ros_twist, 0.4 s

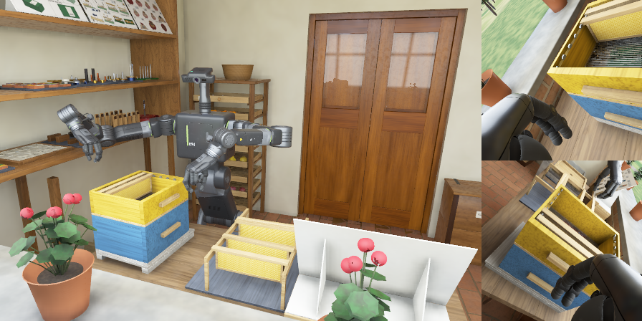R 477 -329 361, 0 0 -100, 9 100 0, 27, tips 15 25 124, 24 68 126, 6 68 126, -10 40 66, -21 39 60. L 553 223 321, 3 -4 -100, -73 68 -5, 27, tips 15 -26 124, 24 -68 126, 7 -68 125, -10 -40 66, -22 -39 60. Base. Camera 1663 798 785, -91 -32 -27, -34 94 1

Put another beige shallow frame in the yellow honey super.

right_twist: {linear: {x: 0.000, y: 0.001, z: 0.000}, angular: {x: 0.00, y: 0.00, z: 0.00}}
right_gripper: {position: 0.027}
right_thumb: {thumb_x: 0.000, thumb_y: 0.000, thumb_z: 0.000}
right_index: {index_x: 0.000, index_y: 0.000, index_z: 0.000}
right_middle: {middle_x: 0.000, middle_y: 0.000, middle_z: 0.000}
right_ring: {ring_x: 0.000, ring_y: 0.000, ring_z: 0.000}
right_little: {little_x: 0.000, little_y: 0.000, little_z: 0.000}
left_twist: {linear: {x: 0.012, y: 0.212, z: -0.106}, angular: {x: 0.00, y: -0.02, z: 0.62}}
left_gripper: {position: 0.028}
left_thumb: {thumb_x: 0.000, thumb_y: 0.000, thumb_z: 0.000}
left_index: {index_x: 0.000, index_y: 0.000, index_z: 0.000}
left_middle: {middle_x: 0.000, middle_y: 0.000, middle_z: 0.000}
left_ring: {ring_x: 0.000, ring_y: 0.000, ring_z: 0.000}
left_little: {little_x: 0.000, little_y: 0.000, little_z: 0.000}
cmd_vel: {linear: {x: 0.000, y: 0.000}, angular: {z: 0.000}}
